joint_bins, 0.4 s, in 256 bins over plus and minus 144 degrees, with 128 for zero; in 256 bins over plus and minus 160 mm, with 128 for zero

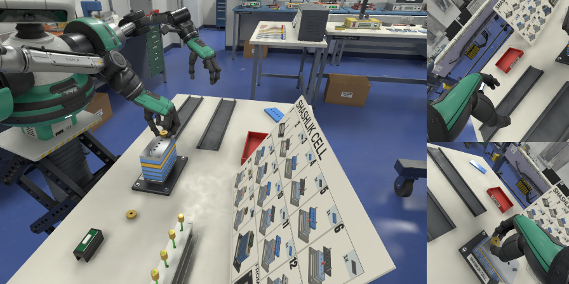R joints 129 32 -112 126 72 -56 73, 415 22 121, 0 -1 -100, 87 50 -1, 17, tips 16 31 124, 23 62 125, 6 63 126, -9 40 58, -21 40 53. L joints 70 102 -46 131 91 -63 23, 414 322 183, 1 -1 -100, -98 20 -1, 77, tips 15 -1 124, 24 -93 126, 6 -93 125, -10 -40 66, -21 -39 60. Torso joints 230. Base. Camera 776 -516 496, -30 78 -54, 93 36 0

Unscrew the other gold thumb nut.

121 133 132 121 151 137 75 5 127 128 128 128 128 128 128 128 128 128 130 126 128 129 127 128 128 128 128 128 128 128 205 128 128 128 128 128 128 128 128 128 128 128 128 128 128 128 128 128 128 128
